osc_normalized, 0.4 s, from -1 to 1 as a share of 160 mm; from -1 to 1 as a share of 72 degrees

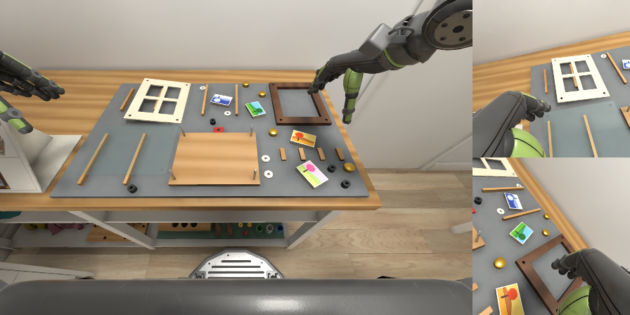R 440 -214 147, -1 -1 -100, 92 38 -1, 96, tips 15 -12 123, 21 106 124, 4 106 125, -13 107 122, -28 104 102. L 350 338 210, -2 -38 -93, -96 -24 12, 96, tips 15 12 123, 21 -106 124, 4 -106 125, -13 -107 122, -28 -104 102. Base. Head 0 54. Camera 93 1 410, 59 0 -81, 0 -100 0

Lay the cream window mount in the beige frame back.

[0.000, 0.000, 0.000, 0.000, 0.000, 0.000, -1.00, 0.000, 0.000, 0.000, 0.000, 0.000, 0.000, 0.000, 0.000, 0.000, 0.000, 0.000, 0.000, 0.000, 0.000, 0.000, 0.089, -0.299, -0.043, 0.030, 0.005, -0.020, -1.00, 0.000, 0.000, 0.000, 0.000, 0.000, 0.000, 0.000, 0.000, 0.000, 0.000, 0.000, 0.000, 0.000, 0.000, 0.000, 0.000, 0.000, 0.000, 0.000, 0.000]
